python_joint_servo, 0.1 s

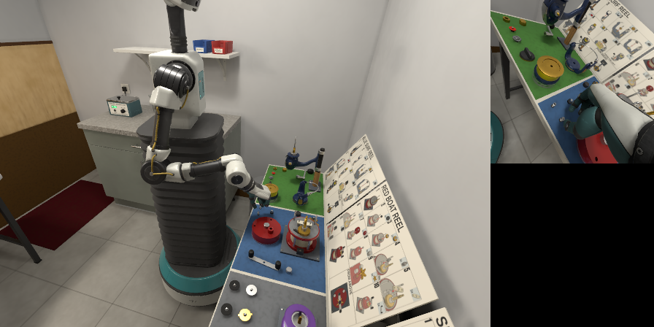R joints -17 17 120 26 -65 -11, 347 -246 54, -1 5 -100, 94 33 1, 8, tips 15 30 124, 16 64 125, 6 43 74, -10 40 66, -21 39 60. Torso joints 425. Base. Camera 334 -1015 712, -6 86 -51, 100 8 2
arm.servo_j([-0.302, 0.302, 2.097, 0.458, -1.136, -0.185])
arm.gripper.move(0.008)
arm.move_thumb(0.015, 0.030, 0.124)
arm.move_index(0.016, 0.064, 0.125)
arm.move_middle(0.006, 0.043, 0.074)
arm.move_ring(-0.010, 0.040, 0.066)
arm.move_little(-0.021, 0.039, 0.060)
torso.move(0.425)
base.move(0.000, 0.000, 0.000)

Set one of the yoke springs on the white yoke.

arm.servo_j([-0.299, 0.293, 2.074, 0.456, -1.120, -0.200])
arm.move_thumb(0.016, 0.030, 0.125)
